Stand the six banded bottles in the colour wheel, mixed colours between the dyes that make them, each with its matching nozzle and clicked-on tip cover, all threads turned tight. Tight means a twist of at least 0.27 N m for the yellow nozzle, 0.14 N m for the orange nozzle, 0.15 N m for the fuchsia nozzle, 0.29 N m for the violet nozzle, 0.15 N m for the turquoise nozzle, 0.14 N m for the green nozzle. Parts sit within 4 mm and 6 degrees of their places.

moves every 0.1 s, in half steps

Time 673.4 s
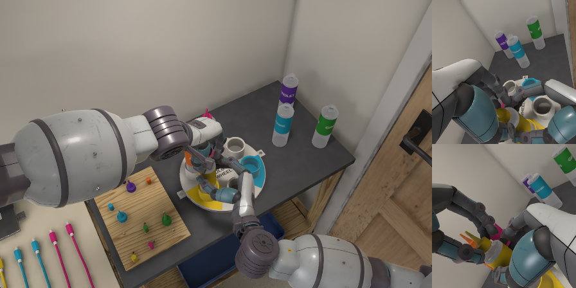C554 R492707375422521560561500579038t522530653i534588654m509589654e625722302 L491692378501600499456499410035t521470653i534415654m509415654e397594286

L504500502501428503500
L501500503501418503500e519520540
L500500504501410503500
L501500503499406502500e549504577
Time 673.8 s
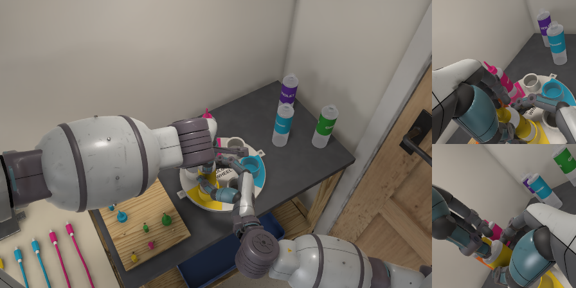C554 R493707375422521560561500579038t522530653i534588654m509589654e625722302 L491692379501600500509500400035t521470653i534415654m509415654e400599293

L501502503498406504500
L501500503498406504500e566500588
L501502503498404504500
L499502502498404504500e573508583
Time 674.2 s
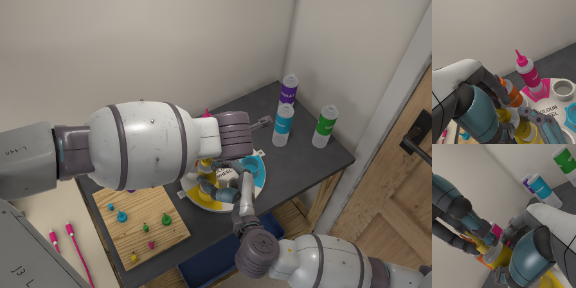C554 R493707375422520560561500579038t522530653i534588654m509589654e625722302 L491692380502600501569499427035t521470653i534415654m509415654e411600309

L500504500495404504500
L499500502495410504500t500498500i500502500m500501500e563518564
L500502500496424503500t500495500i500505500m500505500
L500500500496444503500t500491500i500508500m500508500e540496536
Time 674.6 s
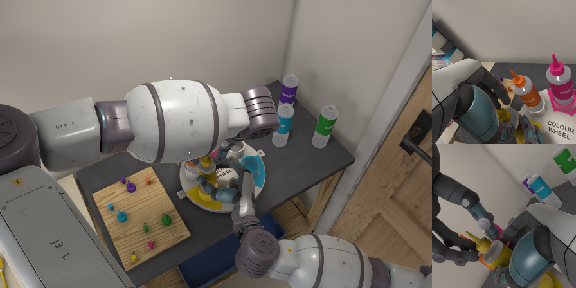C554 R493707375422521560561500579038t522530653i534588654m509589654e625722302 L491692380501600502598499480031t521468653i534417654m509416654e422604321

L501502498496470503500t500496500i500504500m500503500e529478523
Lt501490498i499505499m500504499e518474512
L501498498t503477492i498510496m500510495
L499502497498506499500t504464485i497517494m499518492
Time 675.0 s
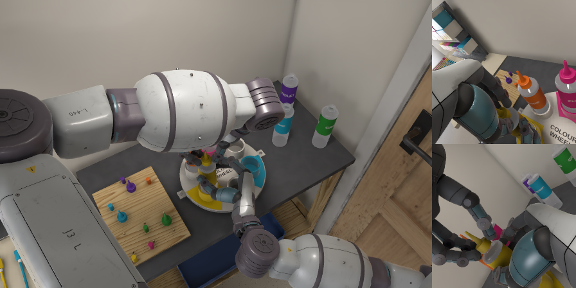C554 R493707375422521560561500579038t522530653i534588654m509589654e625722302 L491692380500600501600500493017t522460652i533425653m509420654e426601324

L498500499500524500500m499519492
L500500500500548500500t502470488e479478477
L502500496500572500500t501475491i499510497m499516494
L502498496501588498500t500471489i499512496m499517493
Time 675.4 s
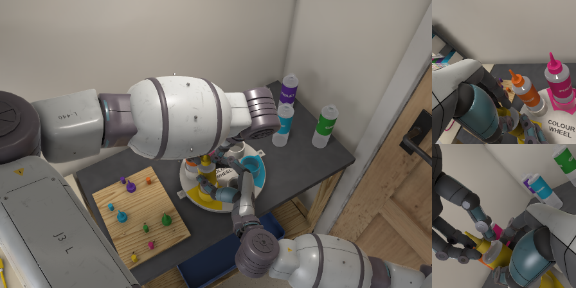C554 R493707376422520560561500579038t522530653i534588654m509589654e625721302 L491692380500600500593500465015t524459652i532426653m509421654e422597320

L498504495501594498500t501467486i499514495m499518492
L497498496502596496500i498514495
L499498497502596496500i498513495
L500498496502598496500t500468487e429500409
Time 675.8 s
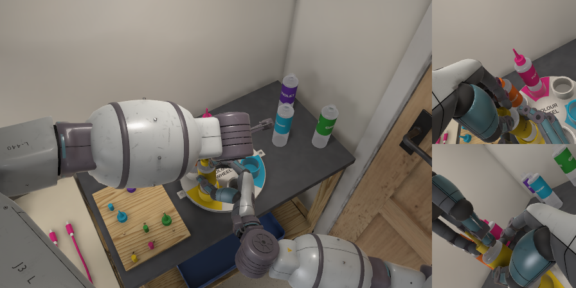C554 R492707375422521560561500579038t522530653i534588654m509589654e625721302 L491693380500600500552500415014t524458652i533427653m508422654e409598306

L500498496501598498500t500469487i498512495
L499498497502596496500e450492420
L498498499502590496500t499471488i498511496m500517493
L498498499500586496500
